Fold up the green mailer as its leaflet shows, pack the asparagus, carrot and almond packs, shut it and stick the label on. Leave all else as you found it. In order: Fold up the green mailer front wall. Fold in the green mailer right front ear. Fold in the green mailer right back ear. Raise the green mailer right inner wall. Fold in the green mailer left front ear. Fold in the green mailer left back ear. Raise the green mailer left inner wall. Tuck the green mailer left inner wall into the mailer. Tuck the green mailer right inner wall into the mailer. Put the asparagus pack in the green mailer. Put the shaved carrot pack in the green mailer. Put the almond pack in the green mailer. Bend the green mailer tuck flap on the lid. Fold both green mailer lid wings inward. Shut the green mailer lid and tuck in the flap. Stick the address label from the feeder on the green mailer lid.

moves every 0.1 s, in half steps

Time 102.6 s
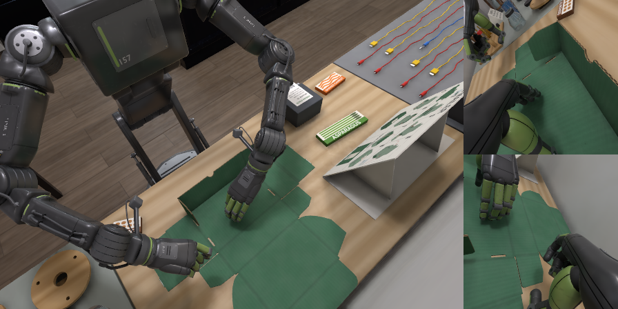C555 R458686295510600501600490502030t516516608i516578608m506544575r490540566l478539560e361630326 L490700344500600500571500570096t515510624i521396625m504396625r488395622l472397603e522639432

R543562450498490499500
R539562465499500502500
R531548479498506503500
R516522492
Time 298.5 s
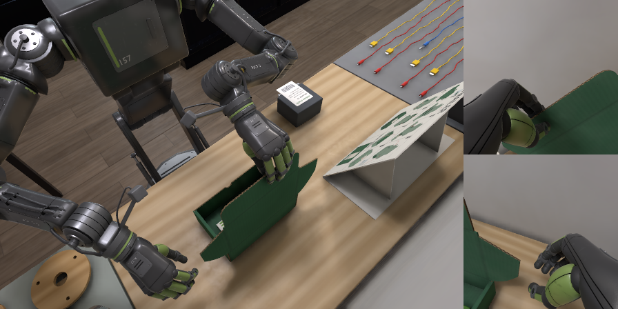C555 R461659285539590518560490420023t515528624i521566625m504566625r487566622l473568609e355616321 L508636325522593470444537574000t515461624i520449624m505449624r487449622l472445609e521629418

L478510536474498481500t503473487
L479516534471498478500r501506497
L483524530469498479500
L486530525469498479500
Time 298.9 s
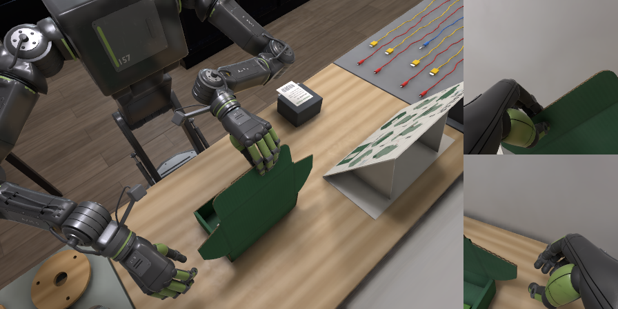C555 R461659286539590518560490420023t515528624i521566625m504566625r487566622l473568609e355616321 L503637330537579450453562563000t515461623i518448624m504448624r487448622l472444609e521636426

L491538521471496478500e493536540
L495544516471496478500e491532538
L498550513471496478500t504474487m501508496r501505498l500502500e487536538
L502554511472498481500e483536532
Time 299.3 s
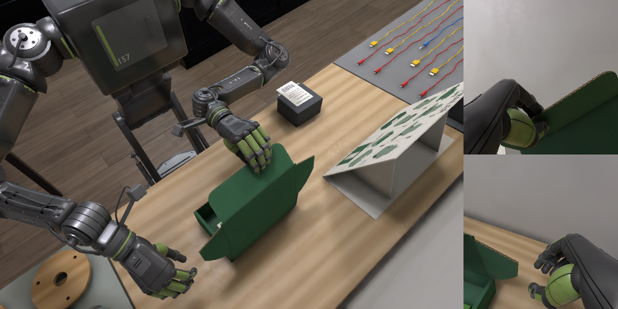C555 R461659286539590518560490420023t515528624i521566625m504566625r487566622l473568609e355616321 L501642333549557434466582546000t515459623i518447625m504447625r487447622l473445609e519643434

L504554508472498481500e482532527
L504548508470496480500e480526517
L504544505469498479500t503473487l500501500e480522507
L506544502471498478500e478520499
